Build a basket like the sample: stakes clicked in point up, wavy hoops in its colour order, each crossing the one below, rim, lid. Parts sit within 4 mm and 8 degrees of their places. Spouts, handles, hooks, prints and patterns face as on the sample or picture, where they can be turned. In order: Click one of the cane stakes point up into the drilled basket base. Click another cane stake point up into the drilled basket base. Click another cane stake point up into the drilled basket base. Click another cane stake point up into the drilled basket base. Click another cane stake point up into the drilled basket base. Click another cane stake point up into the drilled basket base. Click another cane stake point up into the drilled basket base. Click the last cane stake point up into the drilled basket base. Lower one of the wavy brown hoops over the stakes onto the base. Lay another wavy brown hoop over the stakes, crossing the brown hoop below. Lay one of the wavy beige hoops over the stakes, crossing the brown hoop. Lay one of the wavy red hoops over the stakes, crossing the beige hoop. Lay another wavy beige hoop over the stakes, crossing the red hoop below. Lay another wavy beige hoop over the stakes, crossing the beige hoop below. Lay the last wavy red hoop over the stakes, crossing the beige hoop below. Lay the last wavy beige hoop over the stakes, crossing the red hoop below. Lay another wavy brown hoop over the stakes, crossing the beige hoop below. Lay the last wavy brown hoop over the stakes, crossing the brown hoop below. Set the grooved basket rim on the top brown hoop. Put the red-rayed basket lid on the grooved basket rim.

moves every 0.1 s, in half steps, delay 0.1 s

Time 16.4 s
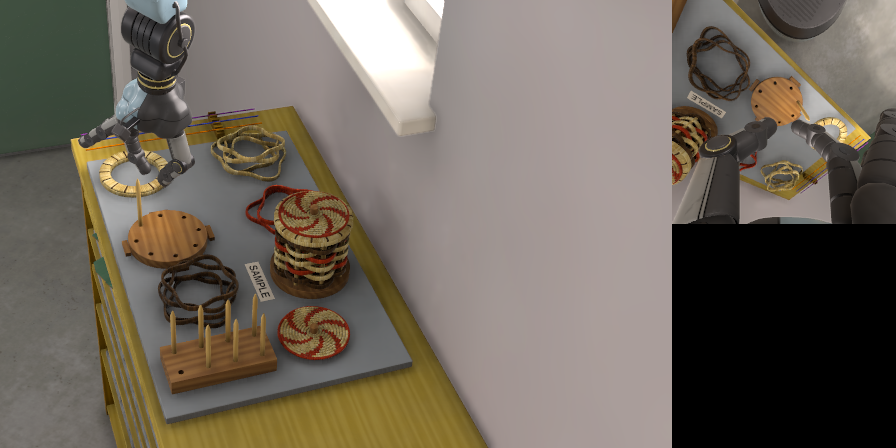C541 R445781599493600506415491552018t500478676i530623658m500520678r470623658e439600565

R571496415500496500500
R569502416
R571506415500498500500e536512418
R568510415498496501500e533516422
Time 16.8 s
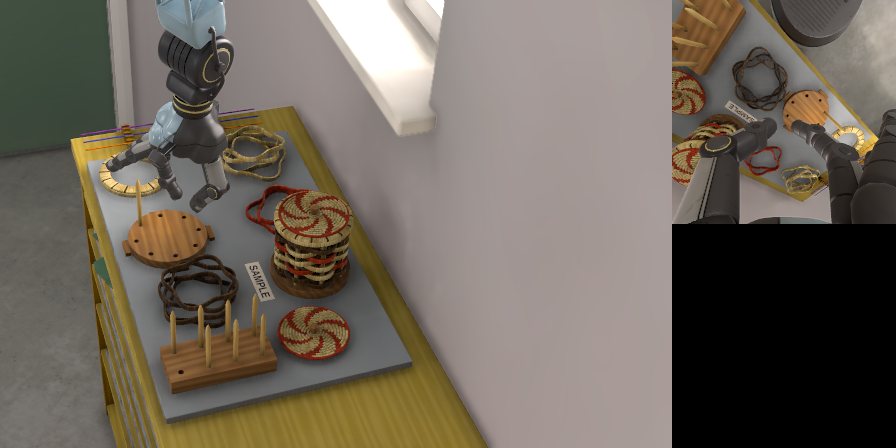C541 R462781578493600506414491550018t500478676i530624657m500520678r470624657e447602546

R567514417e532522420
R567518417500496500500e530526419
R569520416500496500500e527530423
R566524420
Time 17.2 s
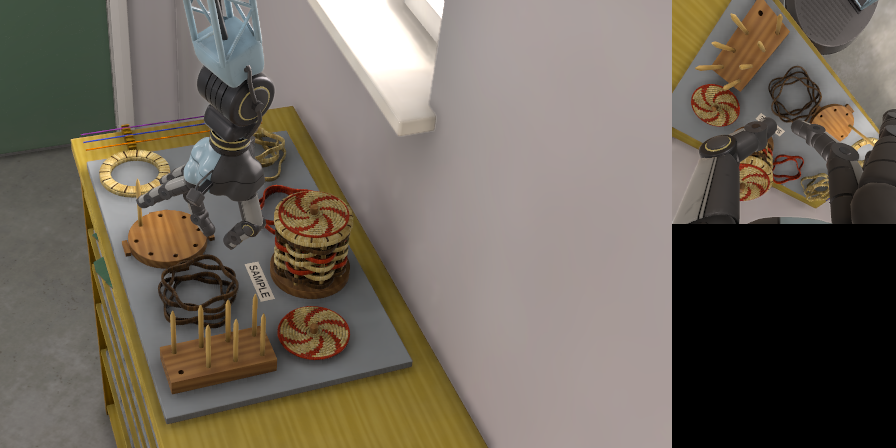C541 R474784562492600505412490547018t500478676i530624657m500520678r470624657e454607528

R559530428500498500500
R544530445
R527526465
R511514487499498498500
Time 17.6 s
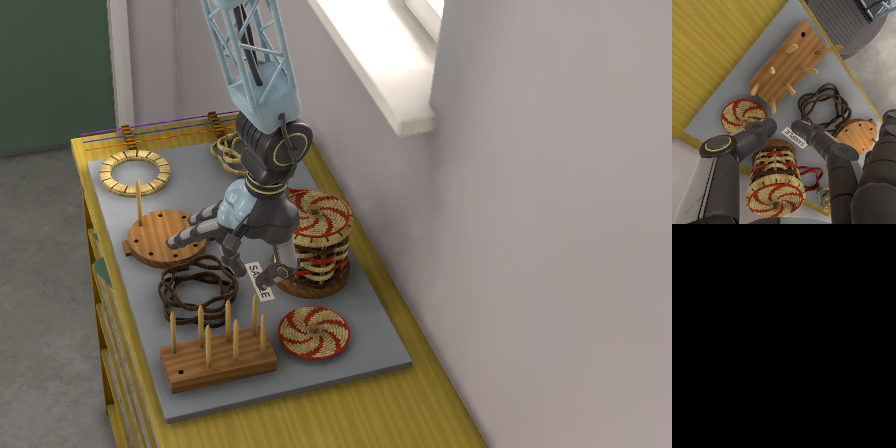C541 R486790547491599505412490546018t500478676i530624657m500520678r470624657e458615516

hold
R501500502
hold
hold
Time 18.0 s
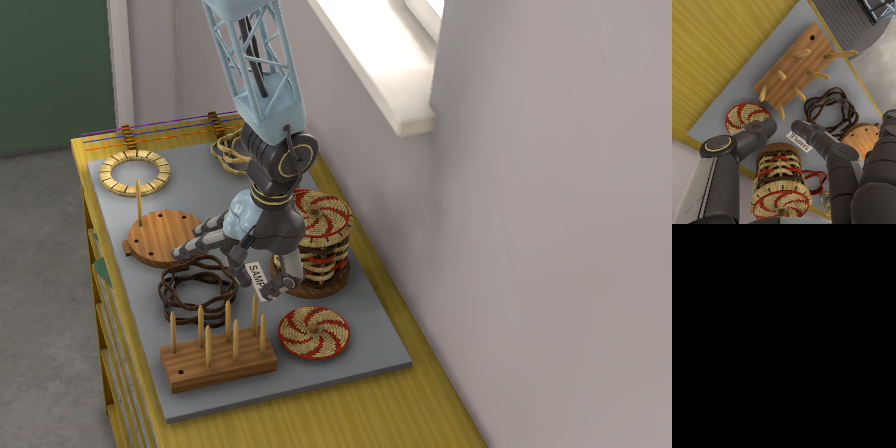C541 R487791547492600505411490545018t500478676i530624657m500520678r470624657e459615516

hold
R497516499500502500500
R496534497
R498540496
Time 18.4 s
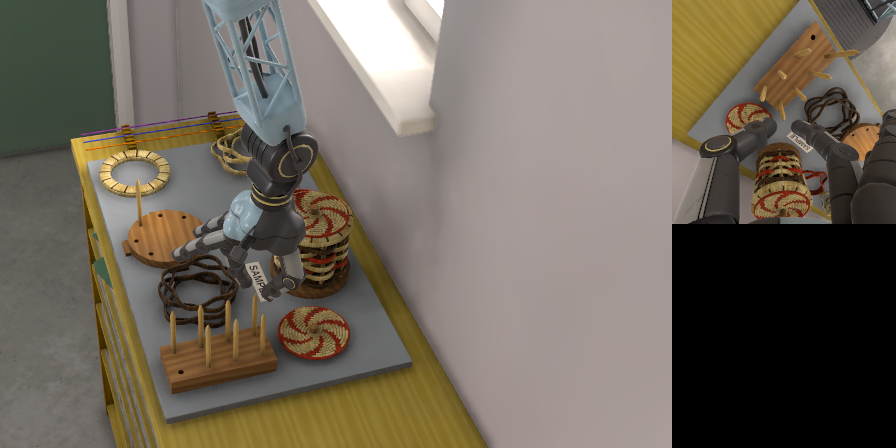C541 R486793547492600505412490546018t500478676i530624657m500520678r470624657e460618517

R499536498
R497528499
R498520501
R500510500
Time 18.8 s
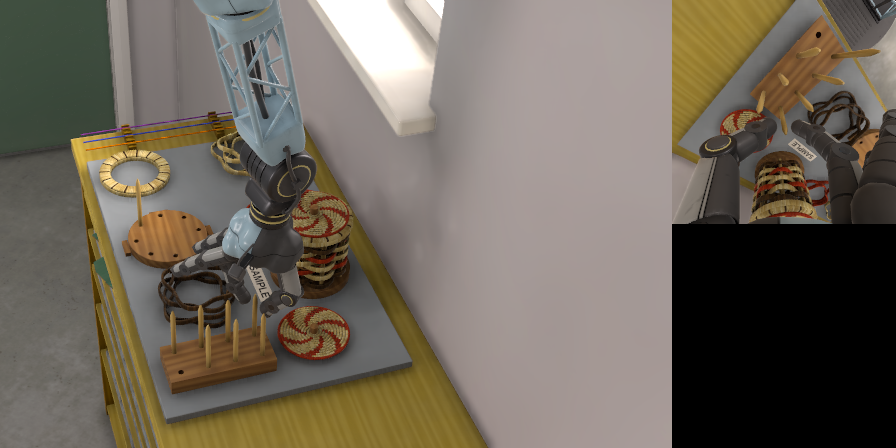C541 R486801547491600505412490546018t500478676i530624657m500520678r470624657e462624518

hold
hold
hold
Rt500502500m500498500
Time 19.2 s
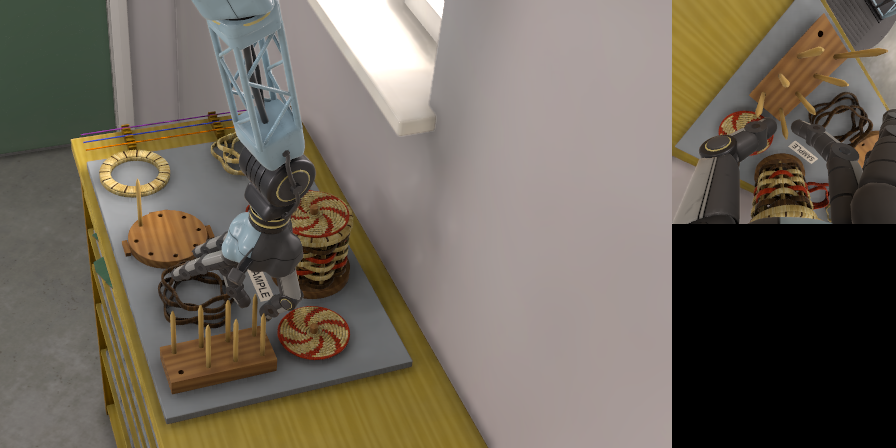C541 R486801547492600505412491546018t500478676i530624657m500520678r470624657e462624518

R500502500t500505500m500495500
Rm500495500
Rt500505500m500495500
Rt500505500m500494500
Rt500505500m500494500
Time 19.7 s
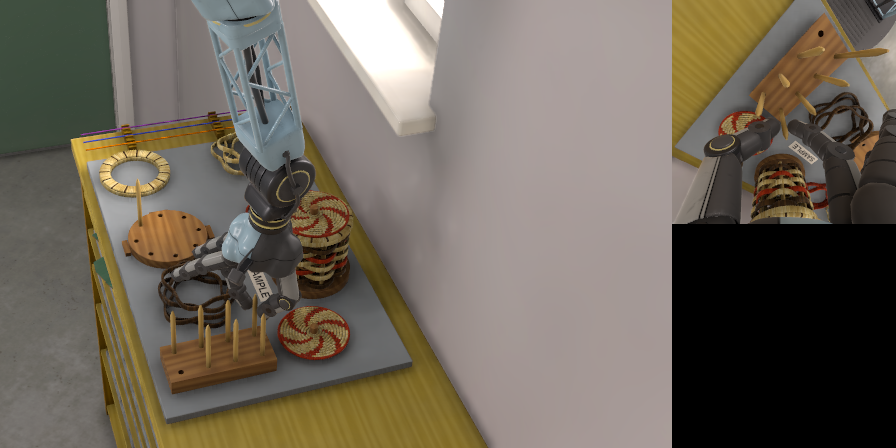C541 R486802547492600505412491546006t500484676i530624657m500514678r470624657e462624518

Rt500502500m500498500
Rt500507496i500497502m500488494r500497502
Rt500515492i500493506m500476487r500493506
Rt500521489i500492506m500468481r500492506
R500496500t500520490i500492506m500469483r500492506
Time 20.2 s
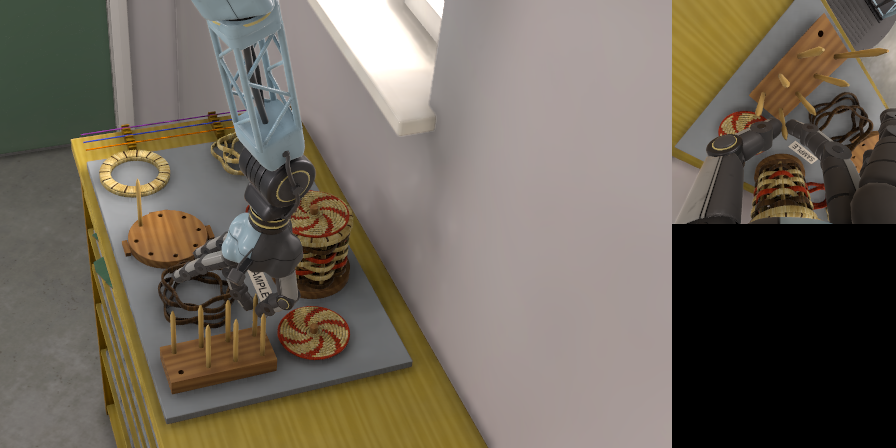C541 R486802547492600505412491546001t500486675i530620661m500511678r470620661e462624518

R500478500i500492506r500492506
R501458502i500492505r500492505
R498444505i500492505r500492505
R492438511i500492505r500492505
